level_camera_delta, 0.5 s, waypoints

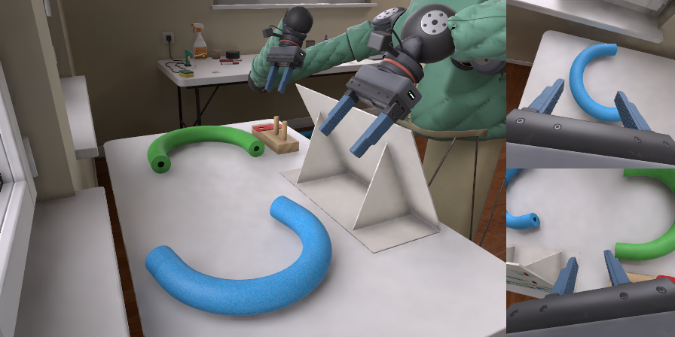R 67 262 1119, -32 86 -40, -67 10 74, 44. L 145 216 578, -63 74 -22, -36 -3 93, 84. Base. Camera 497, 0 43 90, 100 0 0

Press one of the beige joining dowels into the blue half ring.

R551547527509560510500 L449582459502487493500 B500500500
